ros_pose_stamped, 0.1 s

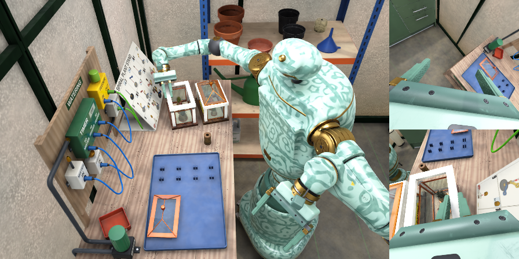R 456 -481 143, 11 74 -67, 99 -14 0, 19. L 416 431 363, 63 9 -77, 27 -96 11, 110. Base. Camera 708 756 1154, -20 -67 -71, -94 34 -5
right_pose: {position: {x: 0.4565, y: -0.4807, z: 0.1426}, orientation: {x: -0.691, y: -0.598, z: -0.307, w: 0.266}}
right_gripper: {position: 0.0190}
left_pose: {position: {x: 0.4156, y: 0.4313, z: 0.3629}, orientation: {x: 0.930, y: 0.147, z: 0.338, w: 0.004}}
left_gripper: {position: 0.1100}
base: {forward: 0.0000, left: 0.0000, turn_left: 0.000}

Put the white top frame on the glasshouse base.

right_pose: {position: {x: 0.4540, y: -0.4772, z: 0.1403}, orientation: {x: -0.687, y: -0.609, z: -0.316, w: 0.240}}
right_gripper: {position: 0.0001}
left_pose: {position: {x: 0.4156, y: 0.4315, z: 0.3628}, orientation: {x: 0.930, y: 0.147, z: 0.338, w: 0.004}}
base: {forward: 0.0000, left: 0.0001, turn_left: 0.000}
